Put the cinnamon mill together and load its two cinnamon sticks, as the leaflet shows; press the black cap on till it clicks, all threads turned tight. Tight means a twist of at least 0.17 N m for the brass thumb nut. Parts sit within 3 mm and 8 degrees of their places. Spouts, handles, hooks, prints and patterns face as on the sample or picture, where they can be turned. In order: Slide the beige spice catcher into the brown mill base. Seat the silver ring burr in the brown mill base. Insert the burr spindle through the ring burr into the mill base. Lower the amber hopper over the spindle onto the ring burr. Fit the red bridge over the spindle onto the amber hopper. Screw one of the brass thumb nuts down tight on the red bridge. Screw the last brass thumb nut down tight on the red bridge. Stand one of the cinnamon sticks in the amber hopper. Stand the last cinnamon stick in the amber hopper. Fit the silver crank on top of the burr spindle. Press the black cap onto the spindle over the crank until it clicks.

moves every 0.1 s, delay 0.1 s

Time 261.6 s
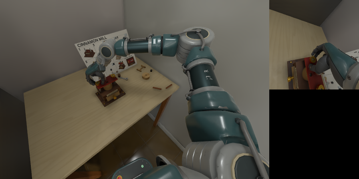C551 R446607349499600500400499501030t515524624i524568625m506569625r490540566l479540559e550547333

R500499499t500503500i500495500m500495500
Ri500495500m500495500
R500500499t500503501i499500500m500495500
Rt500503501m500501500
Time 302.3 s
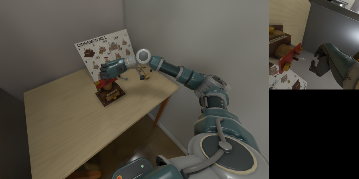C551 R459590353419534548449498414007t518531606i518563608m506544574r490540566l479539560e580586318

Rt500497504i499504506m500500504
Rt500486514i500517515m499502520
Rt499472517i502531516m499523541
Rt500464511i507535508m499555544
Rt499472503i503521501m501552527
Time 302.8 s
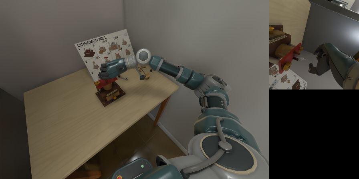C551 R459590353419534548449498414034t518516621i517583624m505548599r490540566l479539560e580586318

Rt498485498i504509498m501537506
Rm501516499
hold
hold
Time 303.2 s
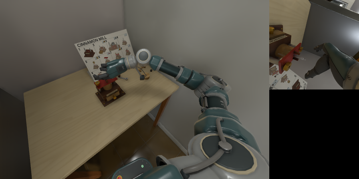C551 R459590353419534548449498414096t516488623i523603625m506604625r490540566l479539560e580586318

hold
R501497500499500498500t500508501i500499500m500497500
R503495503498501497500t500513501i500494500m500491500
R508495512496502493500t499516501i500491499m500487500e500486505
R514498522493503488500t499514500i500493499m500487500e497481508
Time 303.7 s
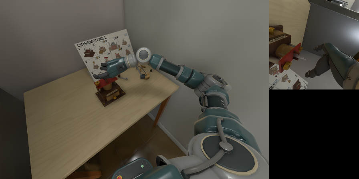C551 R460589354420538547448498415085t516498624i523597626m506600625r490540566l479539560e580583319

R521501535489504482500t500514500i500491499m500487500e491478512
R526507543486505478500t500512500i500488500m500488500e482479516
R529510549484506475500t500505500i500488500m500488500e474478519
R530513550483506474500t500503500i500495500m500495500e464478522
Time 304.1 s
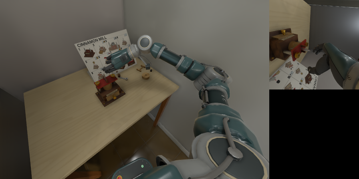C551 R468591367433560544444498417057t515513624i523585625m506585625r490540566l479539560e577577323

R527517546482506475500t500502500i500495500m500496500e459480520
R523524540483506477500t501509499i500495499m500496499r500500499l500500499
R517534529485506480500t500500501i500498500m501498500r500500501l499500500
R511544519487505483500t500509499i500495500m500495499r500500499l500500499
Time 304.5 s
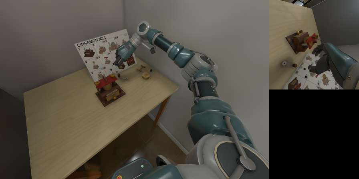C551 R480599386461587530437498422044t515518624i523577625m506577625r490540566l479539559e561569330

R505552509490504486500t500497501i500500501m500501501r500500501l500500501
R501554502493503490500t500497500
R499547499496502493500m500502501
R499536498498501496500
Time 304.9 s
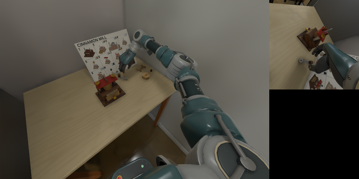C551 R484622391482597516432499427043t515518624i523576626m506576625r490540566l478539560e544574333

R499521498499500498500
R500511498
R500503498
R499502498
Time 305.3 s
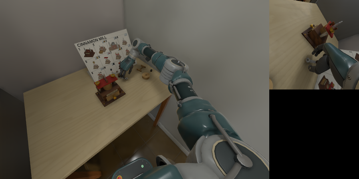C551 R484630391485598514432500427044t515517624i523576626m506576625r490540567l478539560e541576333

hold
hold
hold
R500502497t500503500i500496500m500497500
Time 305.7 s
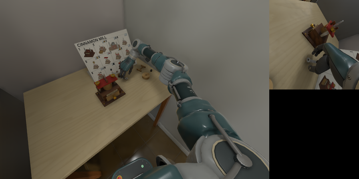C551 R484631391485598514432500427044t515517624i523576626m506576625r490540567l478539560e541576333

R500506497t500506500i500494500m500495500
R500513497i500494500m500495500e496503498
R499516498t500505500i500494500m500495500
R500514498t500504500i500494500m500495500
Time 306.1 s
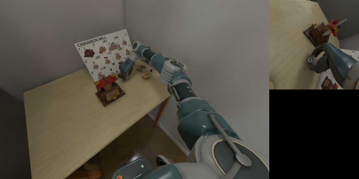C551 R484636391485598514432500427032t515523624i523569626m506570626r490540567l478539560e540578332

R500509498t500504500i500493500m500495500
R500504498t500504500i500493500m500495500
Rt500504500i500493500m500495500
Rt500504500i500493500m500494500
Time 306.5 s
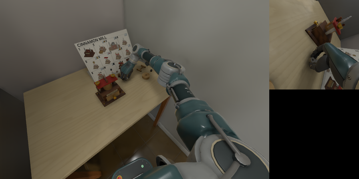C551 R484638391484598514432500427020t515528624i523561626m506564626r490540567l478539560e539579332

Rt499500500i500498499m500494500
Rm500494500
Ri500499499m500494500
R500498497t501507499i500496499m500499499r500500499l501500499
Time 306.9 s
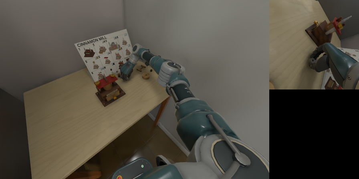C551 R484639391485598514432500427017t514526625i524559625m506558626r490540567l478539560e539579332

R499495497501502500500t502514496i499493498m500497497r500500497l501500497
R498489495501506500500t502513497
R494479492500513500500t501513497i499493498m500495497r500500497l501500497
R491470487500520500500m500494497r500500497l501500497
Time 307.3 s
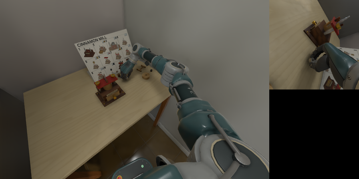C551 R484636390486598516428501431015t515529624i524558625m506559625r490540564l479539557e543579332

R487462483500528500500t501513497i498492498r500500497e543488495
R484457480500534500500t502513496i497490496r500500497l500500498e543481493
R482454478500537501500t503515496i497489496m499494497r500500497l500500498
R481453477500538501500t504516495m499493497l500501498
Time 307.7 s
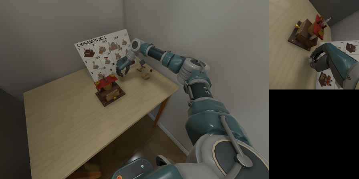C551 R478618383495598521404501472013t513531624i524558626m506558625r490540560l479539554e563571329

R481453478500539500500i498489496r500501498l500501498
R480454478499539500500r500501498
R481454478499539501500l500501499
R481454479500539501500
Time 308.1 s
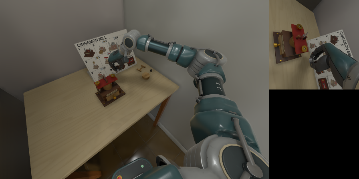C551 R471600375506598520403501525012t514531624i524558626m506558625r490541557l479540552e566560329

R482453480500539501500i497488496r499501499l500501499e479469506
R481454480500539500500e469466507
R482453480500540500500e462465506
R482454479500540500500r500502499e456466504
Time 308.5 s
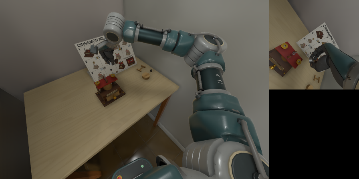C551 R464581367514598514430500572012t514531624i524558626m506558625r490541556l478541551e555547332

R482455480500539500500e451467501
R483458481500539500500e449467497
R485472483500539500500e451468493
R488489486500539500500e456466488
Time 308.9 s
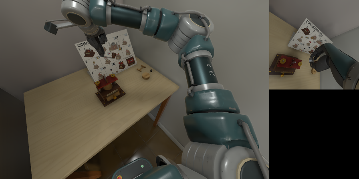C551 R459566360518598506471499596012t514531624i524558626m506557625r490543556l478541551e541537331

R493513491499539500500e462472487
R497531495500538500500e465482489
R499545498500534500500e469492492
R500548499501528500500e473501496
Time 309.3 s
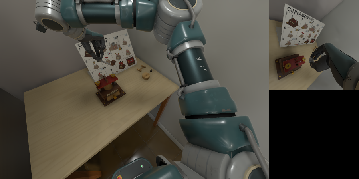C551 R456576357518598494529500596012t514531624i524558626m506557625r490543556l478541551e523525326

R500542499500519500500e481510500
R500534498500511500500
R500520498t505515496i498487495
R500511498t504510498i498489496m500496498
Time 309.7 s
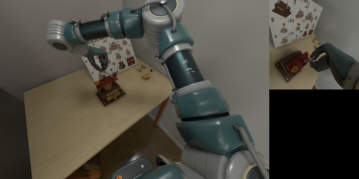C551 R456590357517598491547500588012t514531624i524558626m506557625r490543556l478541551e518528326

Rt504511497
R499502499t503511497i497490496
R499501499t500508498i499497499m500496499
Rt499506498i500499500m500497499
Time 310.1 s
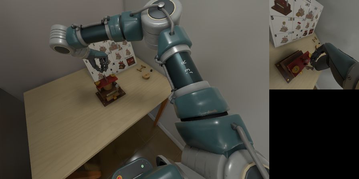C551 R456591357517598491547500588000t517539622i522550623m506554623r490543556l478541551e517529327

R500500498t498497502i502501502m501499502r500497510l501498509
Rt499498502m501499502
Rt499499502i501499501
Rt500503500i500499500l500500502
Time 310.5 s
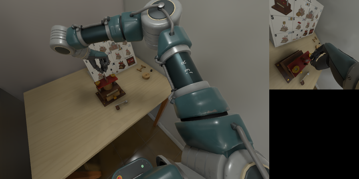C551 R456592357517598491547500588000t515538624i524551625m507551625r490540565l479539559e517530327

Rt500504500r500500501
Rt500504500
Rt500501500
Rt500507498i499496499m499496499r500500499l500500499
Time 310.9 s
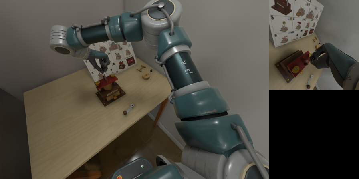C551 R456592357517598491547500588000t515540624i524551625m507551625r490540566l479539560e517530327

Rt501512495i498493498m499493497r500500498l500500498
R500497499t501508497i499497499m499497498r500500498
R500493498t500493500i501511501m500511500
R503492496500499500500t500479501i501520501m500519501r500500501l500500501
